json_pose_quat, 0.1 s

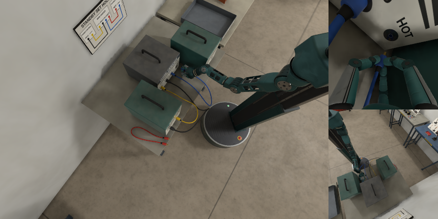R 443 -464 836, 33 -74 -58, -67 -62 41, 13, tips 0 -17 152, 7 4 148, -16 9 152. Base. Camera 735 234 2102, -4 -29 -96, -98 22 -3
{"arm": {"position": [0.443, -0.464, 0.836], "rotation": [0.340, 0.846, -0.275, 0.306], "gripper": 0.013, "thumb": [0.000, -0.017, 0.152], "index": [0.007, 0.004, 0.148], "middle": [-0.016, 0.009, 0.152]}, "base": [0.000, 0.000, 0.000]}

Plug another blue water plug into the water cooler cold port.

{"arm": {"position": [0.420, -0.432, 0.862], "rotation": [0.348, 0.841, -0.263, 0.321], "gripper": 0.000, "thumb": [0.000, -0.007, 0.147], "index": [0.005, 0.002, 0.147], "middle": [-0.004, 0.002, 0.145]}}
